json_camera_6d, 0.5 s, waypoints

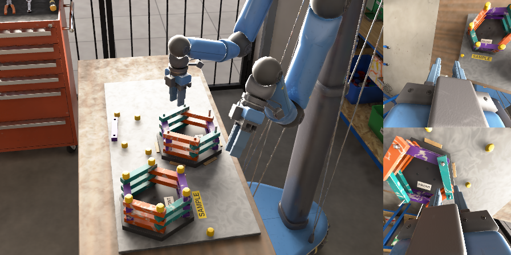R -54 -102 1693, -5 79 62, -66 -49 57, 32. L 111 60 1212, -37 91 17, -21 -26 94, 32. Base. Camera 2020, 4 -78 -62
{"right": {"position": [-0.054, -0.102, 1.693], "rotation": [-0.750, 0.377, -0.544, -0.660, -0.490, 0.569], "gripper": 0.032}, "left": {"position": [0.111, 0.060, 1.212], "rotation": [-0.906, -0.313, -0.286, -0.207, -0.262, 0.943], "gripper": 0.032}, "base": [0.000, 0.000, 0.000]}

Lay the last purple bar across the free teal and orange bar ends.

{"right": {"position": [-0.052, -0.116, 1.683], "rotation": [-0.747, 0.347, -0.567, -0.660, -0.491, 0.569], "gripper": 0.032}, "left": {"position": [0.111, 0.059, 1.212], "rotation": [-0.906, -0.313, -0.286, -0.207, -0.262, 0.943], "gripper": 0.032}, "base": [0.000, 0.000, 0.000]}
